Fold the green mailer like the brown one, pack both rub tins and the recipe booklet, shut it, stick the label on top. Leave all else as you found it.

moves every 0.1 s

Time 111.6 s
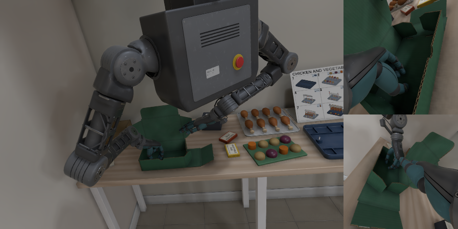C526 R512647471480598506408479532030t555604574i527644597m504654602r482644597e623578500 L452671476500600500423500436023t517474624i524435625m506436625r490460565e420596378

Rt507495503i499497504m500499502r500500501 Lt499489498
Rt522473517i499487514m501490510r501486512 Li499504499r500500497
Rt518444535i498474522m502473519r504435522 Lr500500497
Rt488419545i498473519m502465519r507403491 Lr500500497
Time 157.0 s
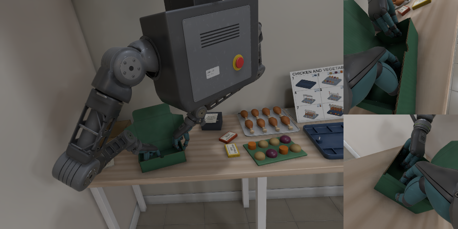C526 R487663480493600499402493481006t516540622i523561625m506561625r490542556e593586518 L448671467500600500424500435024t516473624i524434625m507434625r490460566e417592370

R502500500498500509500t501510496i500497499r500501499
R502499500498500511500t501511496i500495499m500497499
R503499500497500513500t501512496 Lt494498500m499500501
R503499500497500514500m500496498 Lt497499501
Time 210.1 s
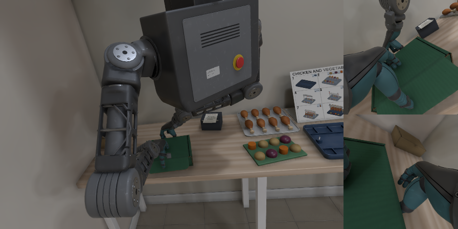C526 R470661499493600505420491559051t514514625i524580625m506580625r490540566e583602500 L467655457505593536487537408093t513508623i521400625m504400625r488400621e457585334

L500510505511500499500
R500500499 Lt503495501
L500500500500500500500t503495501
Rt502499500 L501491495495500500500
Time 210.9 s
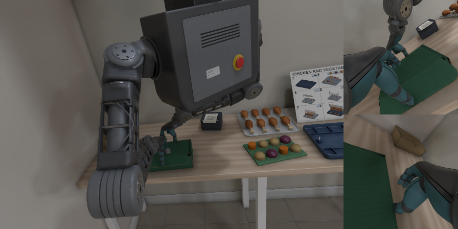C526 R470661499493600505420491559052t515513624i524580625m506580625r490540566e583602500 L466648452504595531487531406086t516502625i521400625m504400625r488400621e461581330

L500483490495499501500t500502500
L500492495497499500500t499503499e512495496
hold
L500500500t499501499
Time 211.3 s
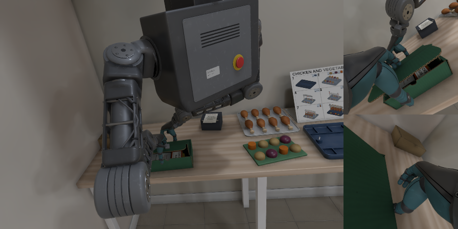C526 R470661499493600505420491559052t516513624i524580625m506580625r490540566e583602500 L466645450503596527488527404089t515505625i521400625m504400625r488400621e465578328

hold
R501500499 L501496502496501501500
R503500498500501500500t499500500 L501489505489502502500
R505500498500502500500e502500500 L501489507486502502500
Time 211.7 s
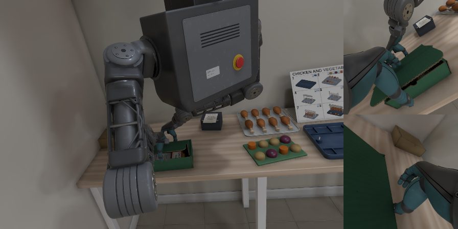C526 R471661498493600505420491560052t515513624i524580625m506580625r490540566e583602499 L467642451502598518486518403090t515505624i521400625m504400625r488400621e468580330

R505500498500503500500e503500500 L500495507486502502500
R503500498 L500504507490501501500
L500509507
R501500500 L501512505504500499500
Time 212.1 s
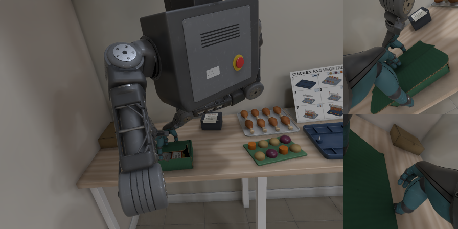C526 R472661498493600505421491561052t514513624i524580625m506580625r490540566e584602499 L467644453501600507485507401091t515507624i521400625m504400625r488400621e472588337

Rt501500500 L501512503512501498500
L500512500517501497500
Rt502500500 L500512500519500497500i500501500
Rt503500500 L500510504519500498500t500495502
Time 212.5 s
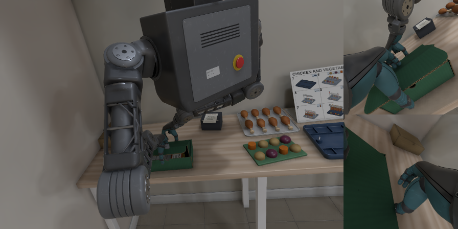C526 R472661498493600505421491561051t513514624i524580625m506580625r490540566e584602499 L467648454505596529485529406093t515509623i521401625m504400625r488400621e464583332

L500508509518500498500
Rt504499500 L499504515513500498500t501494502
Rt506498500 L500502520t501493502
Rt509497501 L502501525497499500500t501492502
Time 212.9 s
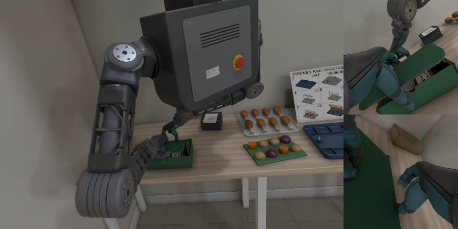C526 R472661499493600506421491561048t507517623i524580625m506580625r490540566e584602500 L467649460507590542485543411096t514510623i521398625m504399625r488400621e453584334

Rt512495501 L502501528490499502500t502490502
Rt514494501 L501504527485499502500t501492502i500505501r500501500
Rt515494501 L500509525482499502500t500491502i500510502m500507501r500504501
Rt513495500 L501510517484499502500t500492502i500512503e533525535
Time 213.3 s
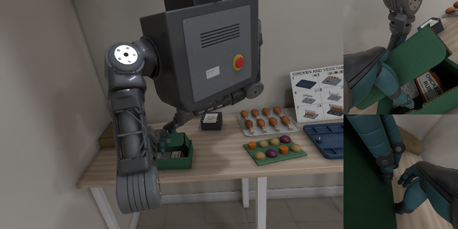C526 R472661499493600506421491561052t515513624i524580625m506580625r490540566e584602500 L468649471504596527485528405095t515507624i521398624m504397625r487399621e467595344

L501507508r500505501e520513521
Lt500493502i500507502r500504501e509505509
L500503498497500500500t500497501i500504501m500501501r500501500
Rt503499500 Lt500498501i500503501
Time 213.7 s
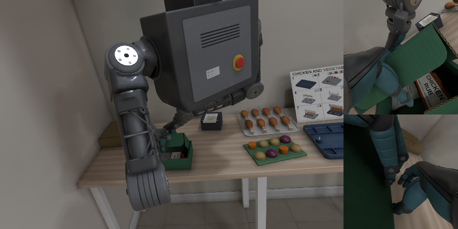C526 R472661498493600506421491561054t520511624i524580625m506580625r490540566e584602500 L468650472503597523485523404090t514505625i521400625m504399625r487402622e471598349

Rt502500501 Li500504501m500502500
Rt501500501 L499498492501500500500t500498501i500502501m500502500
Rt500501500 L497491482505500499500t500499500i500501500m500501500
R499500498500501500500t498501500 L497488473510500499500t500501500i500498500m500498500r500498500
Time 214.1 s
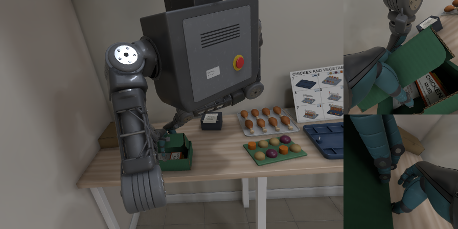C526 R472661498493600505421491561053t520512625i524580625m506580625r490540566e584602499 L467648467504596528485528405092t514506625i521399625m504399625r487401621e469595345

Rt495502500 L498490470515500498500t500503499i500497500m500496500r500497500
L499491470514500498500t500504499i500495499m500495500r500492500
L499490471509500499500t501505499m500496500r500493500
L500489481499500500500m500498500r500496500
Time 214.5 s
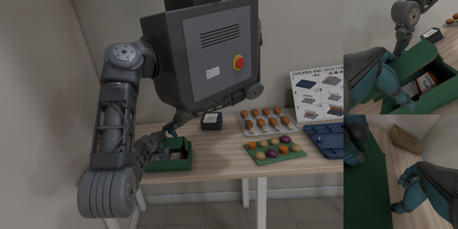C526 R472661498493600505422491562052t516513625i524580625m506580625r490540566e584602499 L466644456506591542486543411096t515511623i521393624m504393625r487392621e456581331

L500490492490500501500
L500490499484500502500m500501500r500501500
L499490500481500503500i500501500e542517516
L498491500481500503500e535521521
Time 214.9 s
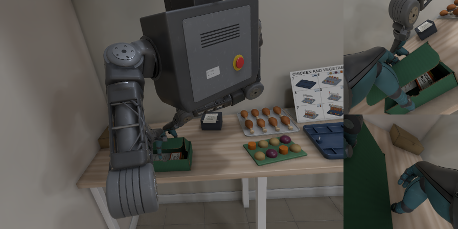C526 R472661498493600505422491562052t516513625i524580625m506580625r490540566e584602499 L466640454503598521484521404096t515512623i521393624m504393625r487393621e468583332

L499491501481499503500e525523525
L500494500486499502500e513518521
L500496500493500501500m500501500e505509511
L500500499
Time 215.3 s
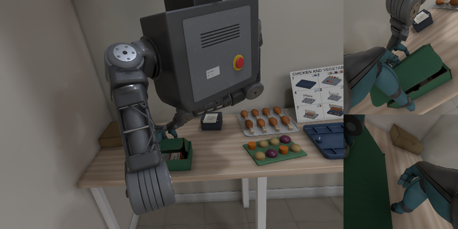C526 R472661498493600506422491562052t516513625i524580625m506580625r490540566e584602499 L466638454500600505484505401096t515512623i521394624m504393625r487393621e475590339

hold
hold
hold
hold
hold
Lm500501501
hold
hold
Lm500502500
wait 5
